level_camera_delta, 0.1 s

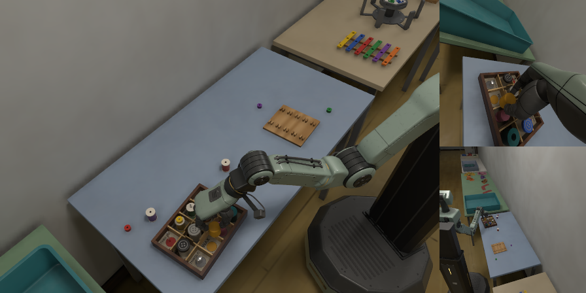R -51 921 465, 1 100 1, -99 1 -14, 17, tips 20 32 149, 20 80 150, 8 54 76, -13 51 67. Base. Camera 1025, -3 77 64, 100 4 0

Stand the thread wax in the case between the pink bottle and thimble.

R487510482499499501485t501510498i501491498m500499501r500499500 B500500500
